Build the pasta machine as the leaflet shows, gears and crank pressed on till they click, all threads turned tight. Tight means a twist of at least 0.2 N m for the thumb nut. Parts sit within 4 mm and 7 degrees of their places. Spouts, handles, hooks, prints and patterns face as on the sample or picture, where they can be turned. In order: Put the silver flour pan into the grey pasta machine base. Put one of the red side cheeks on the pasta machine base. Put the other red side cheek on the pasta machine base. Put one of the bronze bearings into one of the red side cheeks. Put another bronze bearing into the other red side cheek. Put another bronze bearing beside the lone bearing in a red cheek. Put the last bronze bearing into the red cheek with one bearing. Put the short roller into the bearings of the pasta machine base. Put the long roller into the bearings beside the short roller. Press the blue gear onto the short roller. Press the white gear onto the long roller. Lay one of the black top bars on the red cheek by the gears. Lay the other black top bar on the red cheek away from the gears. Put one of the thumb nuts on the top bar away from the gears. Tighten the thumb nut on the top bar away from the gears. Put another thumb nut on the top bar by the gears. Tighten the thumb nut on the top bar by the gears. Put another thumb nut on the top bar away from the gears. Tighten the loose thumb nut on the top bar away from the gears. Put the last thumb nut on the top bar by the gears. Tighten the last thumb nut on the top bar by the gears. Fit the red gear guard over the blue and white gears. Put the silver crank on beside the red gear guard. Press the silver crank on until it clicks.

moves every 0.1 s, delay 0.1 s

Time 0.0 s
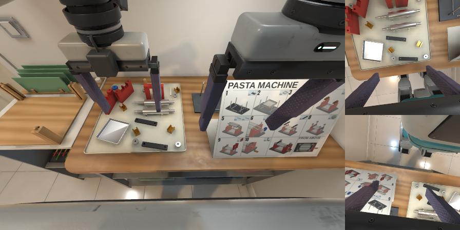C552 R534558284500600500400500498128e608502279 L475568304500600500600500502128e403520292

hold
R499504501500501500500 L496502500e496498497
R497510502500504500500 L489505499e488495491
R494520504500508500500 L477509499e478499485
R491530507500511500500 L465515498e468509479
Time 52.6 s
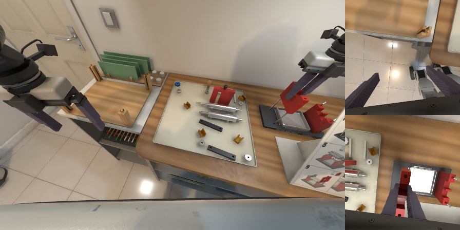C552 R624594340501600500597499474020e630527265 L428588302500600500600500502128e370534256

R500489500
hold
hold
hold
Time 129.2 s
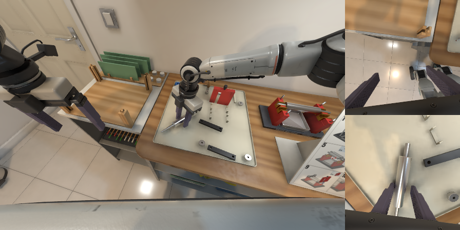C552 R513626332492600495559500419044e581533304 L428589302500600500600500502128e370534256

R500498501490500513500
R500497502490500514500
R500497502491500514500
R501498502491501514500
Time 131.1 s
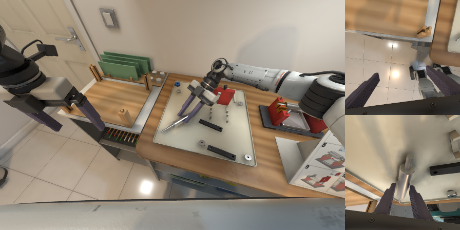C552 R513623334446575462558501419029e590553300 L428589302500600500600500502128e370534256

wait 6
R500494500
R500488500
R500484500
R500484500
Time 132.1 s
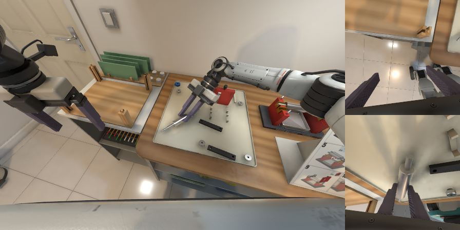C552 R513622334446575462558501419029e591552300 L428589302500600500600500502128e370534256

R500489500
hold
hold
hold
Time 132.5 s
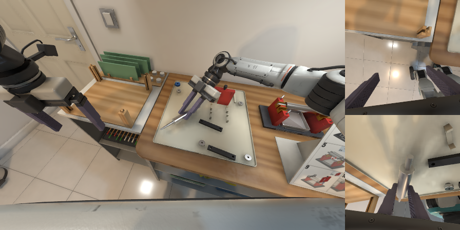C552 R513617334446575462558501419029e592550300 L428589302500600500600500502128e370534256

R501491500
R504483500500498500500
R515481499502493498500
R527484497505488497500
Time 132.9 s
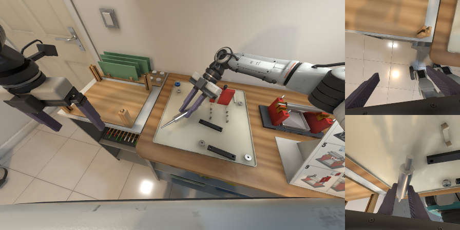C552 R515612334447576461560501420029e592548300 L428589302500600500600500502128e370534256

R533488497506485496500
R535492497506483496500
R535494498506483496500
R536494498506483496500
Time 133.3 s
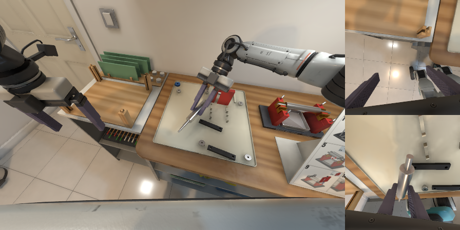C552 R529608333462582458577504437029e595543299 L428589302500600500600500502128e370534256

R535494498506483496500e508488496
R535494498507483496500e510485494
R535494498507483496500
R535493499506484496500
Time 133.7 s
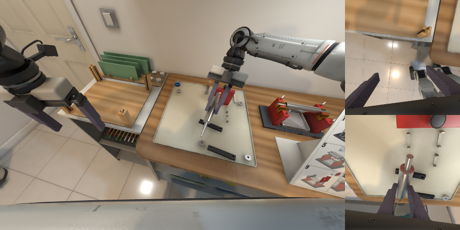C552 R545605332478589459591504459029e599537297 L428588302500600500600500502128e370534256

R535492499506484496500
R535493499506483496500
R535494499506483496500
R535493499506484496500
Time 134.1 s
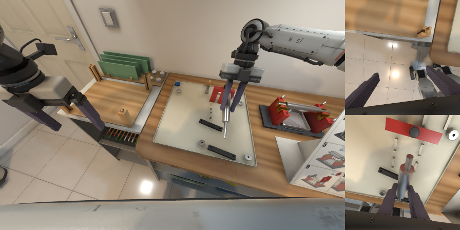C552 R560603332494593464599501484029e604533294 L428588302500600500600500502128e370534256

R535493499506484496500
R535492500505483495500
R536492499503483495500
R536492499502483494500
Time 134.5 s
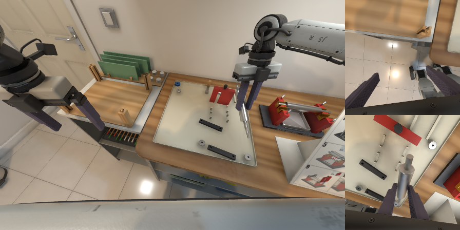C552 R576600332508596472599494510029e611530288 L428588302500600500600500502128e370534256

R536492499500483494500
R536492498497483493500
R535491498497484493500
R535491498497484493500e506492493
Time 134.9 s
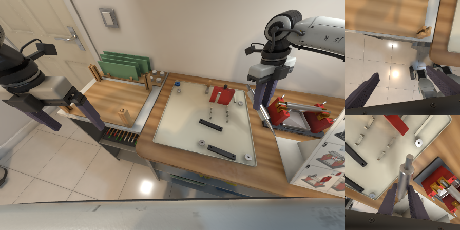C552 R592597331524594475592486536029e615529284 L428588302500600500600500502128e370534256

R535491498496484492500e504486493
R535491499496484492500e504488493
R534492499496483493500e507493490
R535491499496483493500e509495488
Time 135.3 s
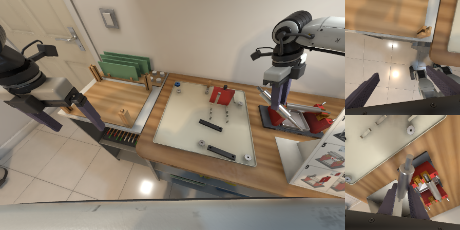C552 R606595330539589477581479555029e618525281 L428589302500600500600500502128e370534256

R535491499497484492500
R534491499497484492500
R534491499496484493500
R534490500496484493500
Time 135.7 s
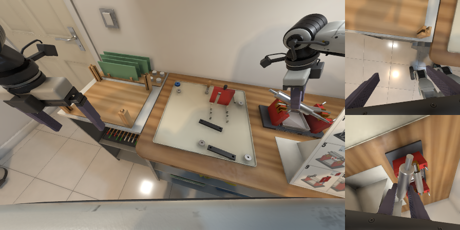C552 R622591330553583485561475575029e622524275 L428589302500600500600500502128e369534256

R534491500497484492500
R533492500497484492500
R530497500496485493500
R526503500497487494500
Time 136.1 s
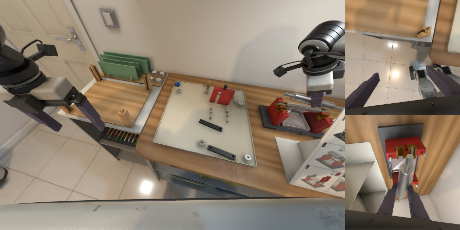C552 R639588330566575497534474590029e628525267 L428589302500600500600500502128e369534256

R516513500500492496500
R506521500503498498500
R501520500508500497500
R501515499512500497500
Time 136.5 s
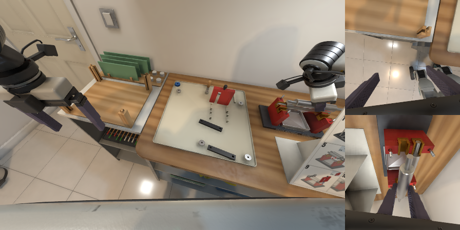C552 R645595330570571504524471593029e631528262 L428589302500600500600500502128e369534256

R502510498511500498500
R501505498507500498500
R500502500504500499500
hold
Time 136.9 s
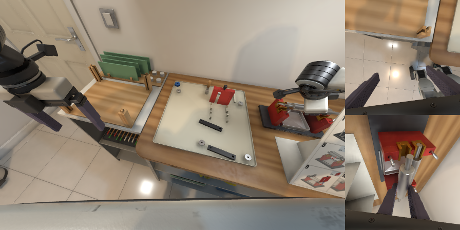C552 R645599330572568514522458588029e633531258 L428588302500600500600500502128e369534256

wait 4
R499498500
hold
hold
hold
R500500500502500499500
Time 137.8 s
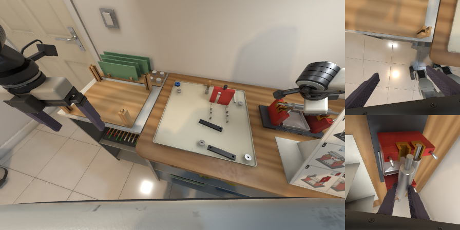C552 R645599330572568515523457587029e633532258 L428589302500600500600500502128e369534256

R500503500505500499500
R500505499507501499500
R499505499508500498500
R499506499509500497500
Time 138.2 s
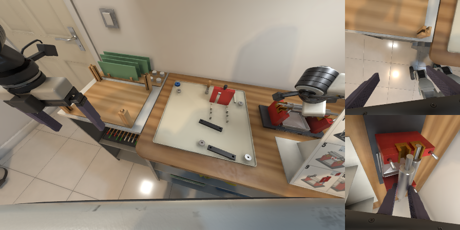C552 R645600330573566518523451584029e634533257 L428589302500600500600500502128e369534256

R499506499509500498500
R500505500509500498500e503509494
R500505500509500498500
R500505499507500498500
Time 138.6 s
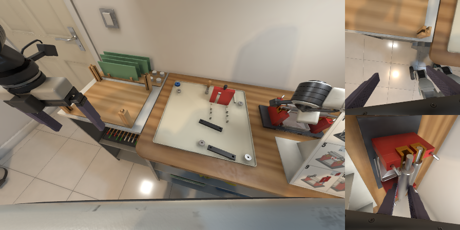C552 R645603330575560527520439577029e635536254 L428589302500600500600500502128e369534256

R500504499504500498500
R500504499502500499500
R500503499
hold
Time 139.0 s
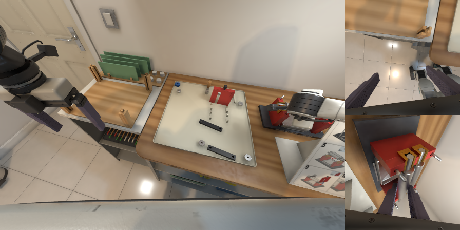C552 R645606329577556532519433572029e636538253 L428589302500600500600500502128e369534256

hold
R500500500500501500510
R500500500500501500508
hold
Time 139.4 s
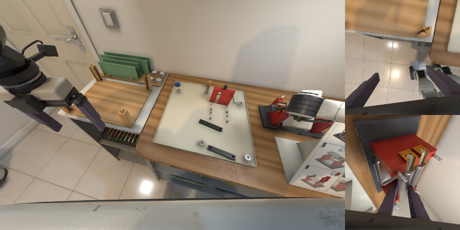C552 R645606329577556532519433572029e635538254 L428589302500600500600500502128e370535256

hold
hold
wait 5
R500501500
hold
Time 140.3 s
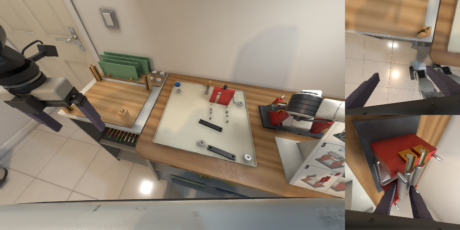C552 R645606329577556531519433572037e635538254 L428589302500600500600500502128e370535256

hold
hold
R497496498498500501500 L494500503500502500460
R494493498495500502500 L487500508500506500460
